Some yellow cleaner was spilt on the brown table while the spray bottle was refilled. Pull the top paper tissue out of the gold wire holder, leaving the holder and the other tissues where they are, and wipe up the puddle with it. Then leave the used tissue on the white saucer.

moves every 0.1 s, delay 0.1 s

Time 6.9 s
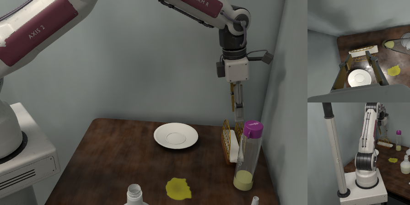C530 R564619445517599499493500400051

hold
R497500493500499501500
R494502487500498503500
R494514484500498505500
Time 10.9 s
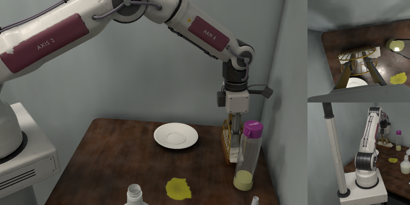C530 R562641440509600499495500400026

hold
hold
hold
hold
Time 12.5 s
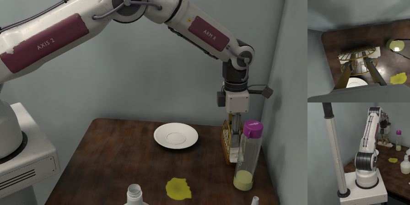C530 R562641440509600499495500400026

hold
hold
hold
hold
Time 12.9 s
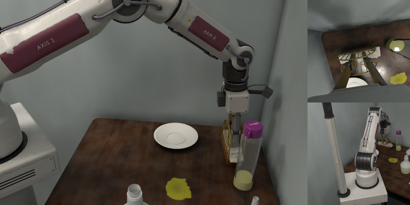C530 R562641440509600499495500400026

hold
hold
hold
hold
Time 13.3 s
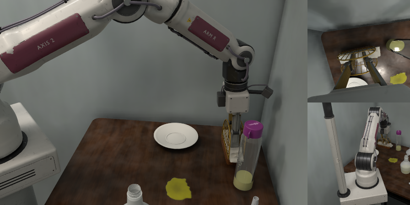C530 R562641440509600499495500400026

hold
hold
hold
hold
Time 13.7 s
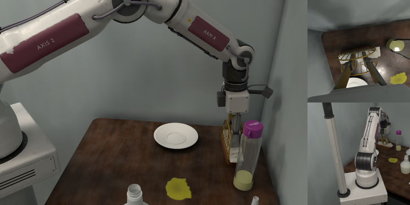C530 R562641440509600499495500400026

hold
hold
hold
R500495501
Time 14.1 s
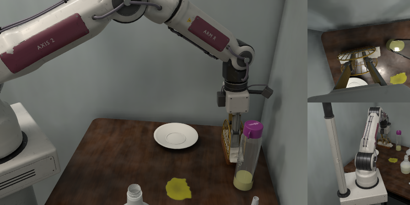C530 R562641440509600499495500400026

R500490501500500500490
R500490500500500500490
R500493500500500500490
hold
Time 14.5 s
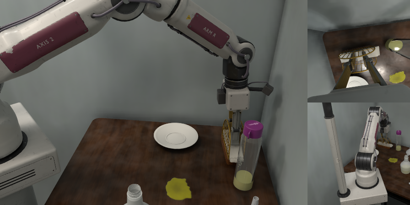C530 R562638440509600499495500400016

R500499500500500500484
hold
hold
hold
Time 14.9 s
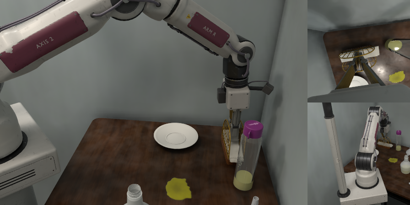C530 R562638440509600499495500400002

R500499500
R500495500
R500488500500500499500
R499476500500500498500
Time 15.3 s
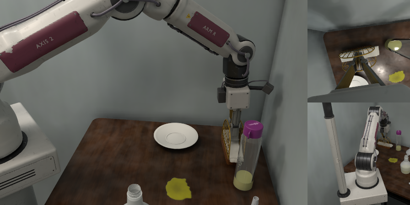C530 R562637440509600499495500400002

R498465500500500497500
R497453500500500496500
R495445500500500494500
R492440500499500489500
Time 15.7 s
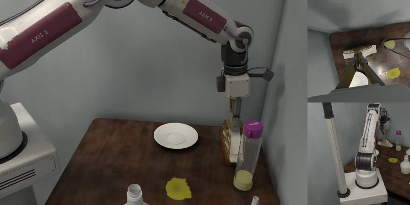C530 R562624440513599499495500400002

R490439501499500485500
R489445501499500484500
R490455500499500485500
R493471500
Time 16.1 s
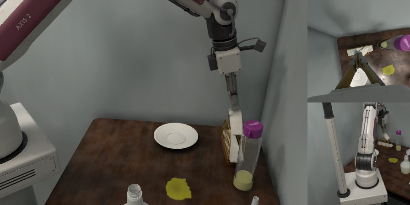C530 R559608440528596498495500400002

R496484501500500495500
hold
hold
hold
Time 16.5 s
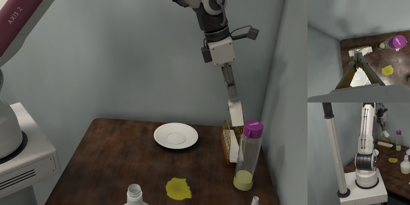C530 R557602441534594498495500400002

hold
R500500500500500499500
hold
hold
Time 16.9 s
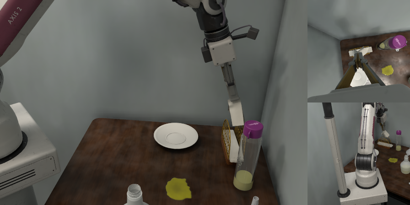C530 R557602441534594498495500400002

hold
R489500500501497499500
R477501500503494498500
R460502498504491496500
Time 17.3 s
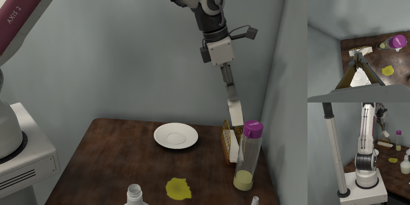C530 R555602441535594500497501400002

R451505493505489495500
R451511480504491496500
R458519465502494498500
R470525453499499500500
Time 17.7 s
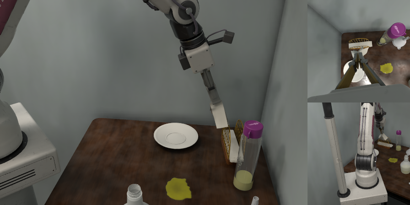C530 R541605436540591508507505400002

R479529446498502502500
R485530444497504503500
R487531443497505504500
R488534444496505504500
